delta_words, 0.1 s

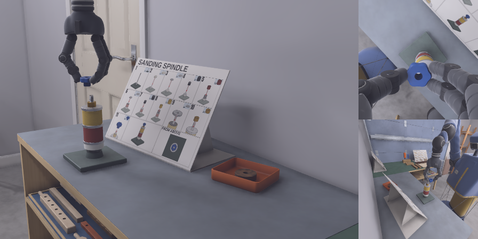R -261 179 1155, 0 100 1, 99 0 -14, 29, tips 0 -27 176, 15 26 178, -15 25 177. Base. Camera 425, 0 26 97, 100 -1 0

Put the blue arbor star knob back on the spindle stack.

R right 14 down 8 near 22 ccw 13 close 15t500514495i500488496m500491497 B500500500
